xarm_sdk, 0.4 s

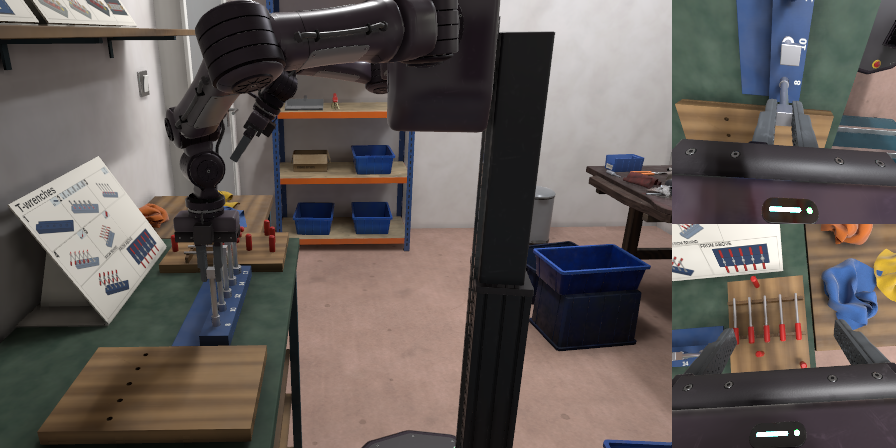R 544 -234 274, 56 10 -82, 18 -98 0, 110. L 451 225 139, 0 0 -100, -98 -17 -1, 16. Base. Camera 71 1086 568, 15 -93 -34, -99 -16 -1
right.set_servo_cartesian([544.3, -233.8, 274.4, 179.7, -34.5, 10.3])
right.set_gripper_position(850)
left.set_servo_cartesian([450.6, 225.1, 139.0, -179.7, 0.2, -80.0])
left.set_gripper_position(121)
base.move(0.0, 0.0, 0.0)

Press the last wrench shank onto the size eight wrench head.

right.set_servo_cartesian([544.1, -233.6, 274.4, 179.7, -34.5, 10.3])
left.set_servo_cartesian([449.8, 225.3, 133.9, -179.7, 0.4, -80.0])
left.set_gripper_position(229)
base.move(0.1, 0.1, 0.0)
